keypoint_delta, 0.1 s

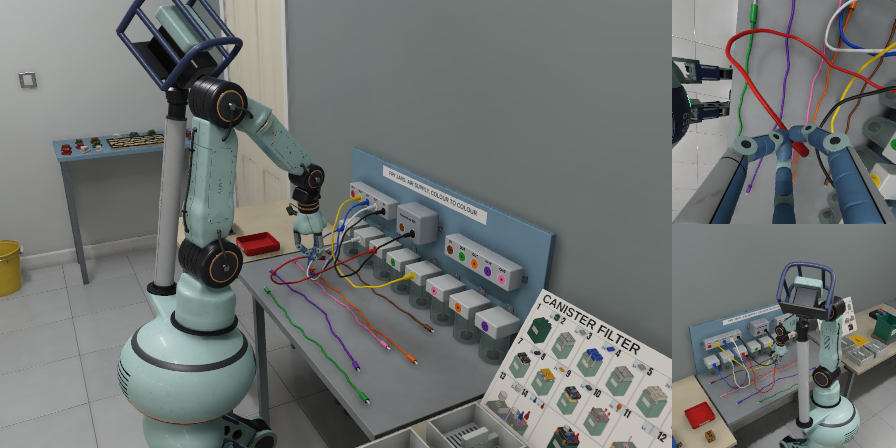R -69 695 1508, 4 99 11, 98 -6 19, 0, tips 0 -1 146, 10 9 146, -6 4 143. Base. Camera 871, 0 37 93, 100 0 0

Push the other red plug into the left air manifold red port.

R491479545442504489550496525t500537463i458472448m538478454 B500500500
